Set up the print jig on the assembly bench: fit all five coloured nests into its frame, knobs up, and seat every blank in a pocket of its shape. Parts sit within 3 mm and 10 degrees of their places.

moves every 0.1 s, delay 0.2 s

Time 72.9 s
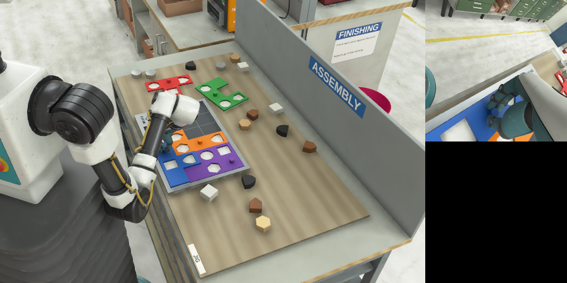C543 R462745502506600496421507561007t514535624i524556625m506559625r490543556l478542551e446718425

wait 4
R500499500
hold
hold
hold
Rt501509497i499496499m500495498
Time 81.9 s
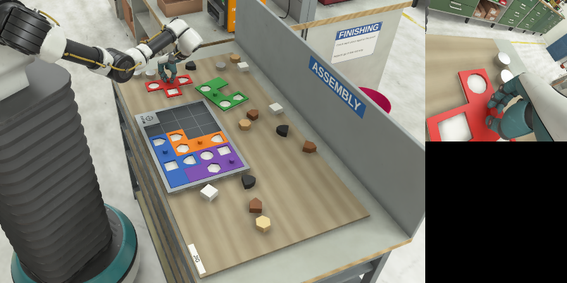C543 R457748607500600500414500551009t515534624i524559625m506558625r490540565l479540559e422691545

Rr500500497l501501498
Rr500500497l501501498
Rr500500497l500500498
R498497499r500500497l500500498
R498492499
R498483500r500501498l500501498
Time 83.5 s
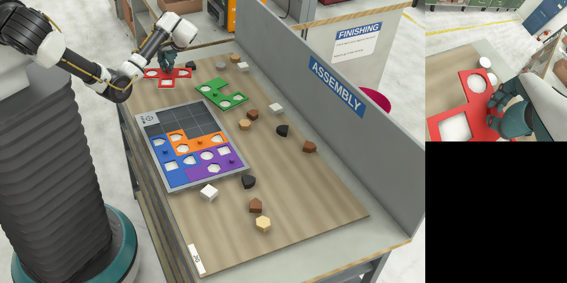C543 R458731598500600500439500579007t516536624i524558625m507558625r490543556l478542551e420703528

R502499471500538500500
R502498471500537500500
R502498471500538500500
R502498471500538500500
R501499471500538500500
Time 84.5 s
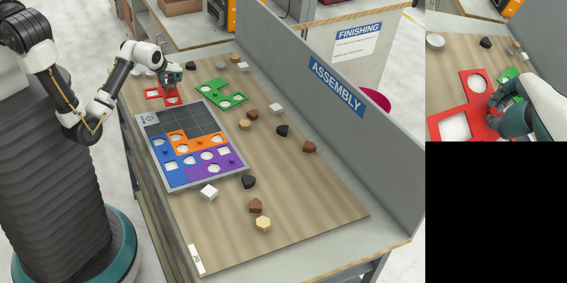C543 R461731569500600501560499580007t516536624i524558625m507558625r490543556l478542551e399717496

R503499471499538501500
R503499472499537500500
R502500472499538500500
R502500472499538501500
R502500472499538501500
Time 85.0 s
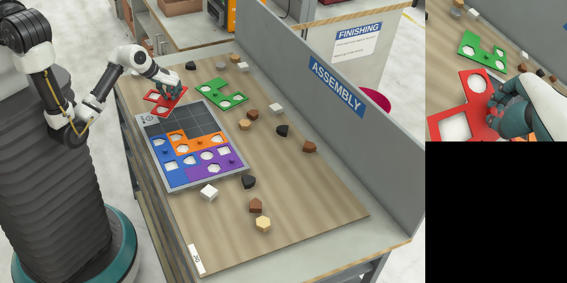C543 R463730554500600501596499527007t516536624i524558625m507558625r490543556l478542551e389719496

R502502474499535500500
R502507477499530500500
R502513483499523501500
R501518489499515501500
R500518495499508501500
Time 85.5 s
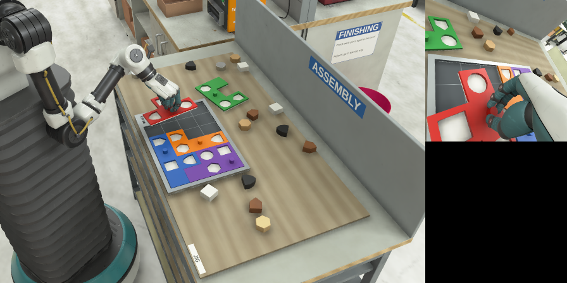C543 R464732540501600501595499467007t516536624i524558625m507558625r490543556l478542551e388719497

R499513499
R499507501500501500500
hold
hold
hold
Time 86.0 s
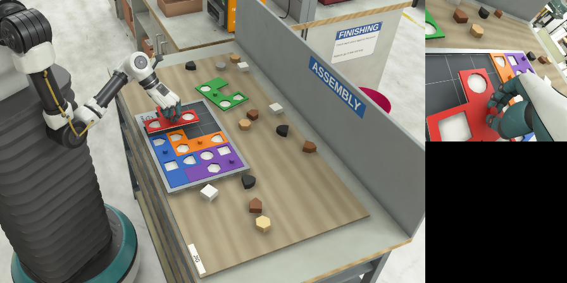C543 R464740537500600500589500454007t516536624i524558625m507558625r490543556l478542551e388719496

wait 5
R499501501
R499503502500499499500
R499504502
R499504501501499499500
R499503501
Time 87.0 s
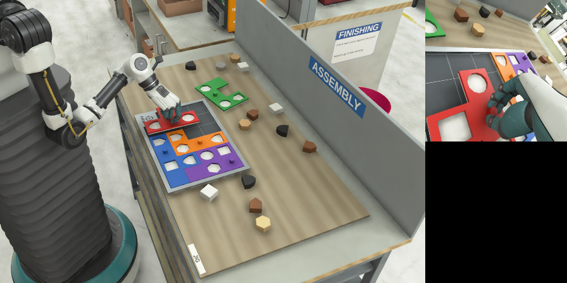C543 R464741537501600500589499454007t516536624i524558625m507558625r490543556l478542551e388719496

R499502500
R499503501
R499506500
R499506501
R499504501
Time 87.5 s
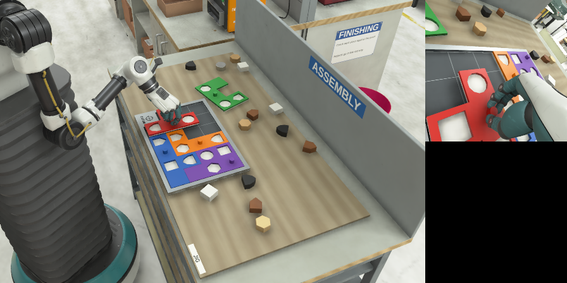C543 R464743537501600501589499455007t516536624i524558625m507558625r490543556l478542551e386719495

R500501501
hold
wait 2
R498498500
hold
R498499500
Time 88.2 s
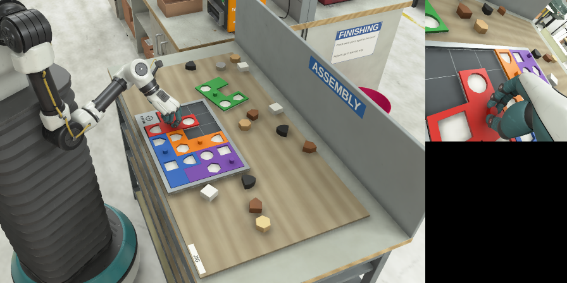C543 R465746537501600501589499455007t516536624i524558625m507558625r490543556l478542551e386719494

R498499500
hold
hold
hold
Rt501512497i498493498m499494498
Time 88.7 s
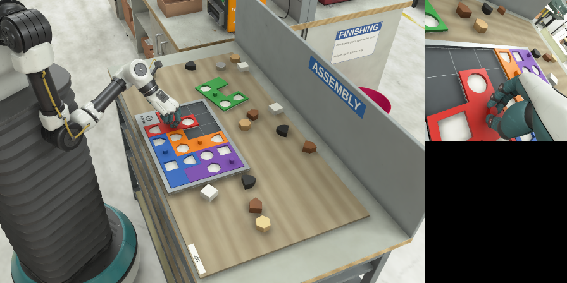C543 R464746537501600501589499455008t516536624i524559625m507558625r490543556l478542551e385719494

Rt500504499i499498499m500498499
Rt500499500i500501500m500501500
Rt500497500i500503500m500503500
Rt500496500i500504500m500505500
hold
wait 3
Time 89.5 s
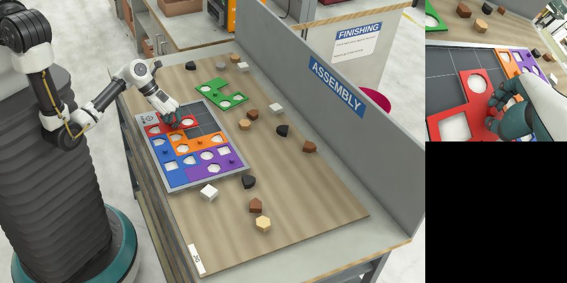C543 R464746537501600501589499455017t516531624i524563625m507563625r490543556l478542551e385719494

R499495501
R500489501
R502481504500499500500m500501500r500499502l500499501
R505477508500498500500t500498500i500501500m500502500r500498506l501498505
R513479518499495500500r500499505l500499503
R523485529499493500500t499498500i500501500r500499503l501498505
R533492541499490500500r500500502l500499504
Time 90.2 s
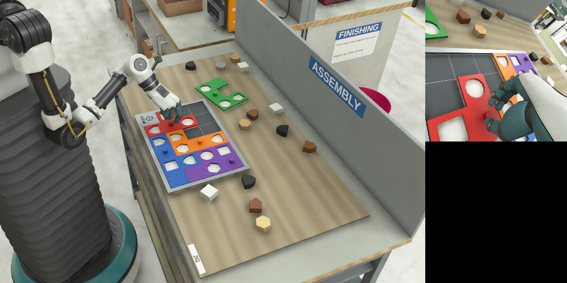C543 R465740538501600501590500456019t516530624i524564625m507564625r490542558l478541553e388719496

R540497550500488500500r500500502
R543499554500486500500r500500502
R545499555500485500500r500500502l501500501
R544500554500486500500r500500502l501500501
R542502552501486500500r500500502
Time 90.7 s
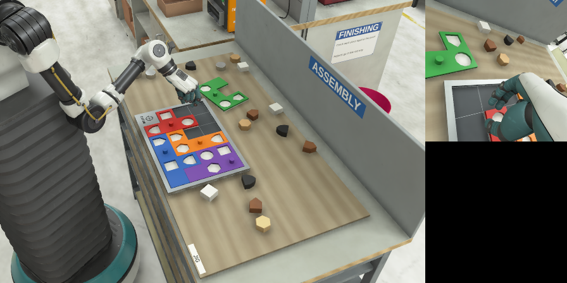C543 R482736558500600500596500472021t515529624i524565625m507565625r490541563l478539558e402715513

R536507545501488500500
R528511536501491499500r500499501
R517511523500494499500
R509508512
R502504504
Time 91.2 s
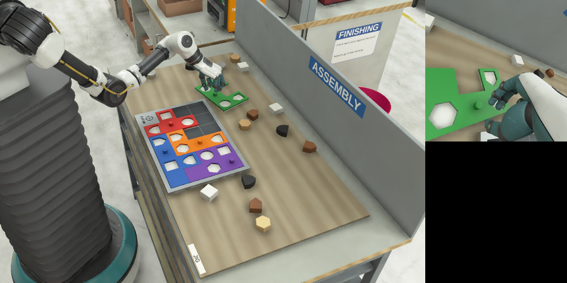C543 R501739582499600500600501493021t515529624i524565625m507565625r490541565l479539559e416704531

R500500501501499499500
hold
hold
hold
hold
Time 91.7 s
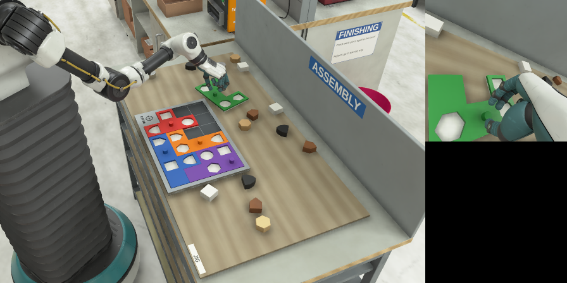C543 R504742585500600500600500497021t515529624i524565625m507565625r490540566l479539559e418702533

R498498499
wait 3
R499500499
R499504499
R499509499
R498512500t500505500i500495500m500495500
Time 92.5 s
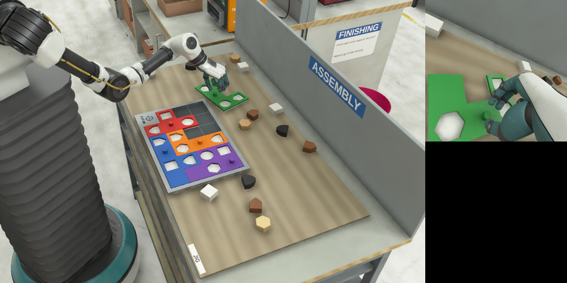C543 R504742585500600500600500497021t515529624i524565625m507565625r490540566l479539559e418702533

R498510500
R498507500i500495500m500494500
Ri499495500m500494500
R499500500t500499500i500495500m500494500
Rt500501500i500498500m500499500
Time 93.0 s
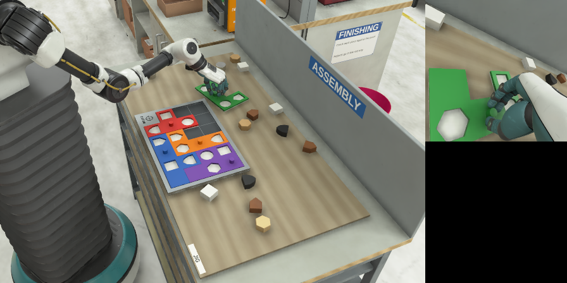C543 R504747584500600500600500497013t515532624i524560625m507560626r490540566l479539559e417702533

Rt501508498i499498499m499498498r500500499
Rt501516495i499497498m499496497r500500497l500500497
Rt502519493i498494497m499493496
Rt502517494i498493497r500500497
Ri498492497m500492497r500500497l501501498
Rl501501498
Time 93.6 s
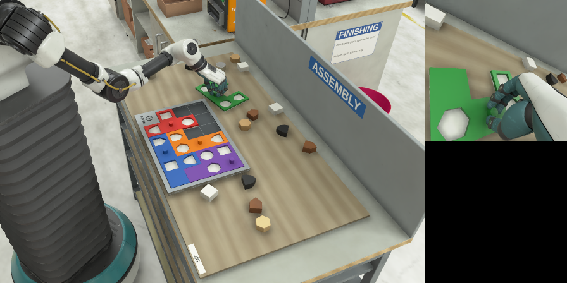C543 R504748585500600500600500497008t515535624i524558625m506557625r490540563l479539557e417702533

Rr500500497l501501498
Rl500500498
R498497500t501516495r500501497l500500498
R498492500
R499484500l500501498
R499473500
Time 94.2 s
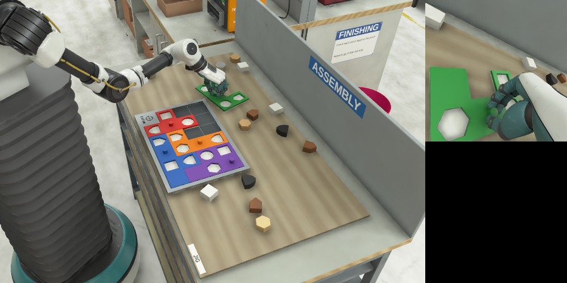C543 R504748584500600500600500497008t515535624i523558625m506557625r490540559l479540553e417702533

R499467500r499501499
R499464500
R499469500
R499476500r500501499
R499486499
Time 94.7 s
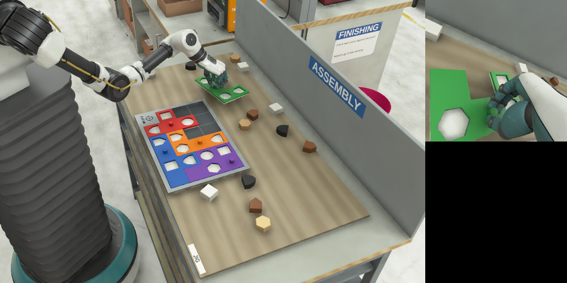C543 R504737585500600500600500497008t515535624i523558625m506557625r490542557l478541551e418701533

hold
hold
hold
hold
B498498502
Rt500515495m499492496r500501499 B495495505
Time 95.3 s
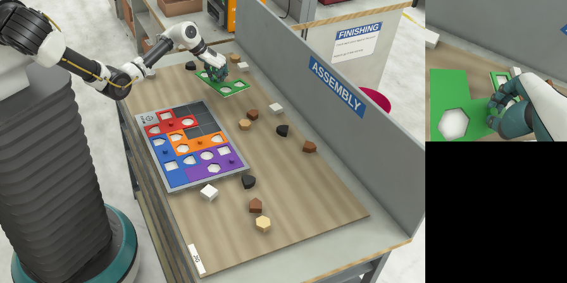C543 R504731584500600500600500497008t515535624i523558625m506557625r490542556l478541551e419701534

B492491509
B489488513
B486484517
B483480520
B480477523
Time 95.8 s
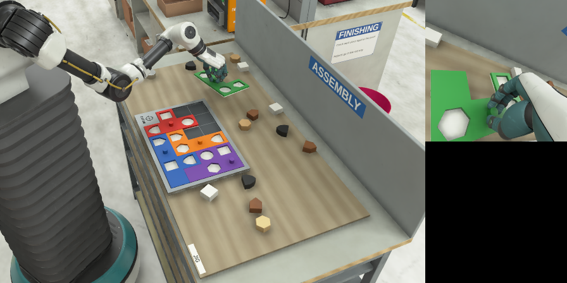C543 R503731584500600500600500500007t515535624i523558625m506557625r490543556l478541551e420701531

B477475526
B475472530
B473469532
B472467534
B470465536
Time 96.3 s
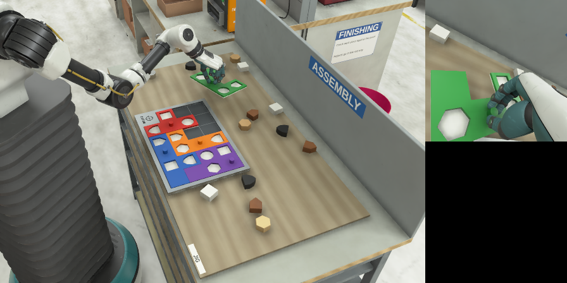C543 R500731582500600500600500510007t514535624i523558625m506557625r490543556l478541551e423701522

B469464537
B467463538
B467462538
B467462539
B467462540
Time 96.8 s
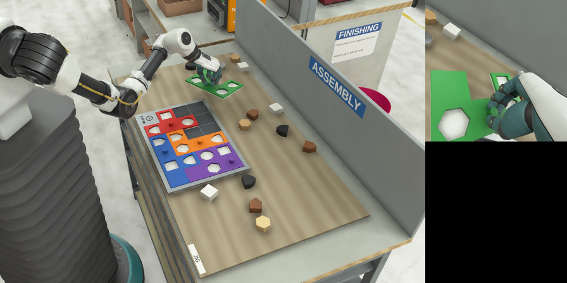C543 R497731578500600500597500523007t514535624i523558625m506557625r490543556l478541551e428701509

B468462539
B468463538
B469464537
B470466535
B472467533
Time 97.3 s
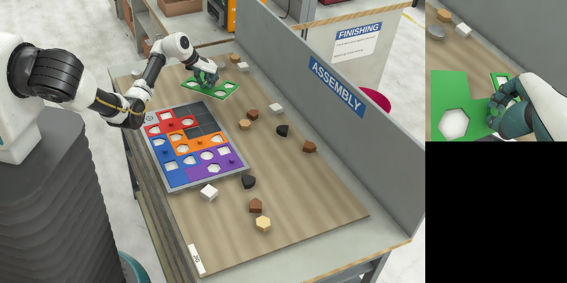C543 R494731574500600500593500537007t514535624i523558625m506557625r490543556l478541551e436700495

B474470531
B476473529
B478475526
B481478522
Rt499515495 B484481519
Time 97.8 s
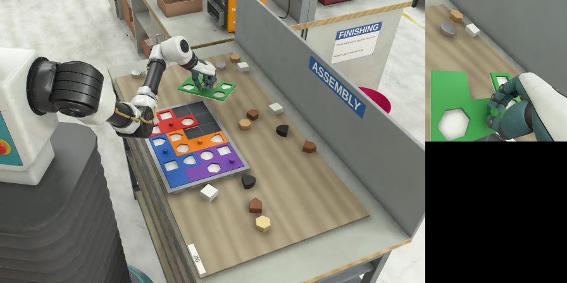C543 R492731570500600500588500547007t514535624i523558625m506557625r490543556l478541551e444700485

B487485516
B489489512
B492493508
B496496504
hold
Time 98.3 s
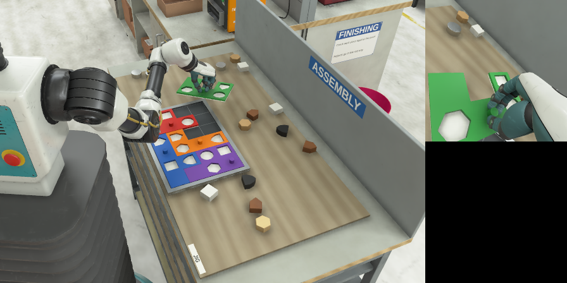C543 R492731568500600500585500553007t513535624i523557625m506557625r490543556l478541551e449701480

hold
R499498500
hold
hold
hold
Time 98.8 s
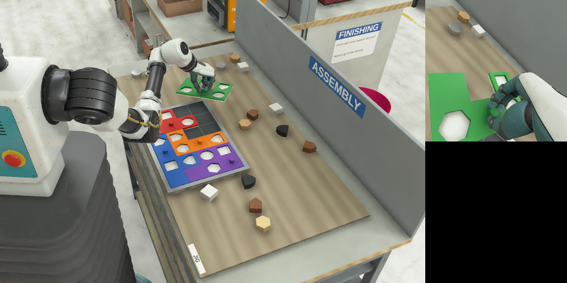C543 R491731568500600500585500553007t513535624i523557625m506557625r490543556l478541551e449701479

hold
hold
Rt501515495m500491496
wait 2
R499497498500496500500
R499497496500492500500
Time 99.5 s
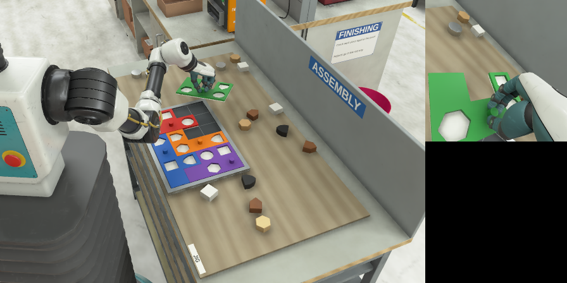C543 R492731568500600500585500553007t513535624i523557625m506557625r490543556l478541551e449701479

R500498494500484500500
R500498492500477501500
R500497490500469502500
R500497489500465502500
R501497488500463502500
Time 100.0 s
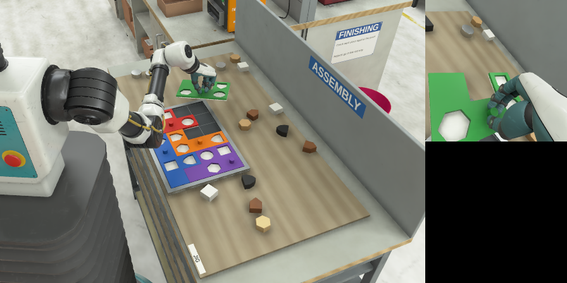C543 R492731566499600499573501569007t514535624i523557625m506557625r490543556l478541551e453703475

R500498488500463502500
R500497489500462502500
R500498489500462503500
R500497489501462503500
R500497488501462504500
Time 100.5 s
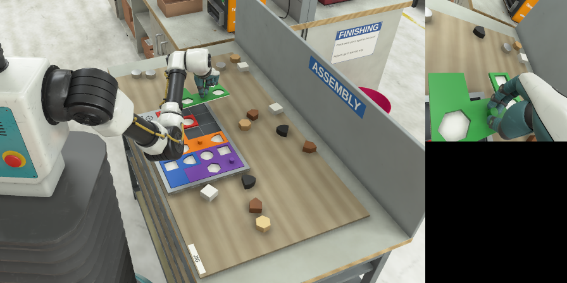C543 R492731561497600497519503598007t514535624i523557625m506557625r490543556l478541551e468704465

R500497488501463504500
R501497488501463504500
R501497488501463503500t502515495
R501498488501463503500
R500498489501463504500
